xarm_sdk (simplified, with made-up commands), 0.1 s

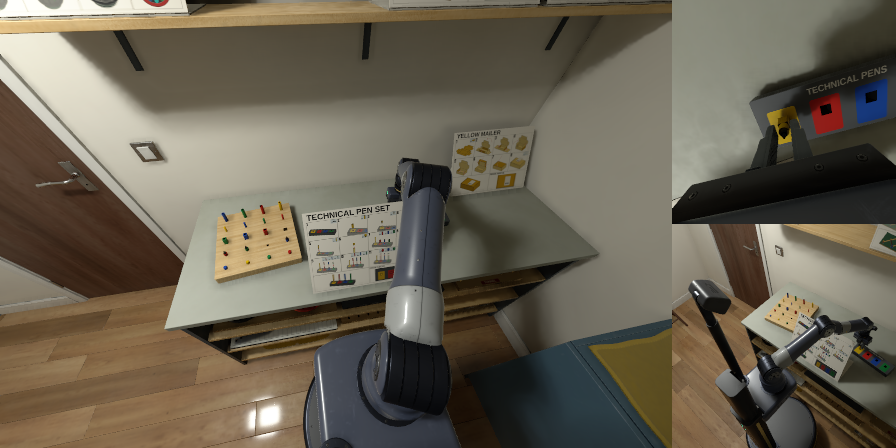R 653 -235 886, 0 -1 -100, -11 -99 1, 20. Base. Head -9 49. Camera 19 140 1598, 64 -11 -76, -16 -99 0
arm.set_servo_cartesian([652.7, -235.0, 885.8, 179.7, 0.1, -6.6])
arm.set_gripper_position(158)
base.move(0.0, 0.0, 0.0)
head.move(-9.4, 49.3)

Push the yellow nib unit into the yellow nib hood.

arm.set_servo_cartesian([652.6, -235.0, 885.6, 179.7, 0.2, -6.6])
arm.set_gripper_position(247)
base.move(0.2, 0.1, 0.0)
